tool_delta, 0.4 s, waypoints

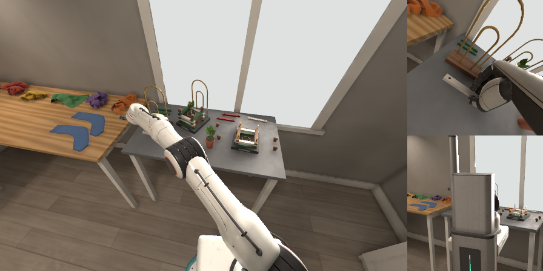R -295 720 742, 1 100 0, 25 0 97, 12, tips 21 50 177, 29 84 178, 6 84 178, -18 78 172, -40 81 155. Base. Camera 791, 0 70 71, 100 0 0

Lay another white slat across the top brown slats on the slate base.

R377561416500500500488t503521493i499488496m499495498r500499500l500501500 B500500500
